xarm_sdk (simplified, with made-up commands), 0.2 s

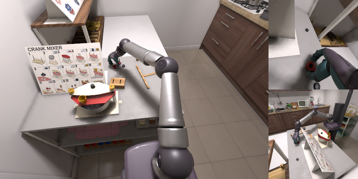R 758 219 26, 0 1 -100, 67 74 1, 46, tips 15 16 125, 24 77 125, 6 77 126, -10 40 66, -21 39 59. Base. Camera 19 146 634, 62 -7 -78, -11 -99 0
arm.set_servo_cartesian([758.5, 218.8, 26.2, 179.7, -0.1, 138.1])
arm.set_gripper_position(406)
arm.move_thumb(15.3, 16.3, 124.6)
arm.move_index(23.8, 76.9, 125.1)
arm.move_middle(6.5, 77.5, 125.6)
arm.move_ring(-9.7, 40.4, 65.7)
arm.move_little(-21.3, 38.6, 59.4)
base.move(0.0, 0.0, 0.0)

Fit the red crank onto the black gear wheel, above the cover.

arm.set_servo_cartesian([758.5, 218.7, 16.2, 179.7, -0.1, 138.1])
arm.set_gripper_position(403)
arm.move_thumb(15.4, 16.3, 124.6)
arm.move_middle(6.4, 76.9, 125.5)
arm.move_ring(-9.8, 40.6, 64.9)
arm.move_little(-20.8, 38.7, 58.9)
base.move(0.0, 0.1, 0.0)
